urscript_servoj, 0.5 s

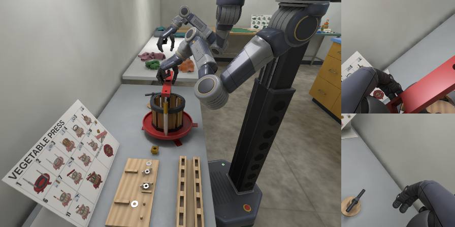R joints 106 49 -58 109 69 -92 -23, 341 -461 362, 0 0 -100, 99 12 0, 46, tips 15 16 124, 24 77 125, 7 77 125, -10 40 66, -22 39 60. L joints -3 50 -73 102 15 -98 66, 396 -102 301, 1 1 -100, -97 26 0, 31, tips 15 -24 124, 23 -70 125, 6 -70 125, -10 -43 56, -22 -42 51. Torso joints 710. Base. Camera 548 718 666, -17 -82 -55, -98 19 1
servoj([1.8522, 0.8467, -1.0179, 1.9048, 1.2058, -1.6139, -0.4009]) # right
rq_move(133) # right
set_thumb([0.015, 0.016, 0.124]) # right
set_index([0.024, 0.077, 0.125]) # right
set_middle([0.007, 0.077, 0.125]) # right
set_ring([-0.010, 0.040, 0.066]) # right
set_little([-0.022, 0.039, 0.060]) # right
servoj([-0.0470, 0.8770, -1.2814, 1.7722, 0.2619, -1.7169, 1.1595]) # left
rq_move(174) # left
set_thumb([0.015, -0.024, 0.124]) # left
set_index([0.023, -0.070, 0.125]) # left
set_middle([0.006, -0.070, 0.125]) # left
set_ring([-0.010, -0.043, 0.056]) # left
set_little([-0.022, -0.042, 0.051]) # left
set_torso([0.710])
set_base([0.000, 0.000, 0.0000])

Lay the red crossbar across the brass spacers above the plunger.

servoj([1.8532, 0.8459, -1.0181, 1.9054, 1.2057, -1.6140, -0.4015]) # right
set_little([-0.021, 0.039, 0.060]) # right
servoj([-0.0360, 0.8518, -1.3022, 1.7600, 0.2376, -1.6882, 1.1618]) # left
rq_move(213) # left
set_thumb([0.017, -0.046, 0.118]) # left
set_index([0.023, -0.059, 0.122]) # left
set_middle([0.006, -0.059, 0.121]) # left
set_ring([-0.011, -0.042, 0.056]) # left
set_little([-0.021, -0.041, 0.052]) # left
